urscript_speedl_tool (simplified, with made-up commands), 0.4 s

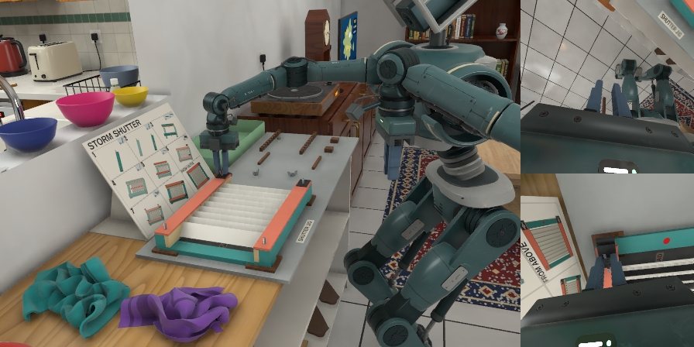R -147 526 1294, 0 100 0, 97 0 -25, 13. L 245 363 839, 0 100 0, -1 0 100, 18. Base. Camera 616, -2 39 92, 100 5 0

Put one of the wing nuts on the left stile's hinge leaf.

right: speedl(in_tool([-0.002, 0.000, 0.001, 0.00, 0.01, 1.09]), a=5)
right: rq_move(155)
left: speedl(in_tool([0.000, 0.000, 0.000, 0.00, 0.00, 0.00]), a=5)
left: rq_move(214)
set_base([0.000, 0.000, 0.000])
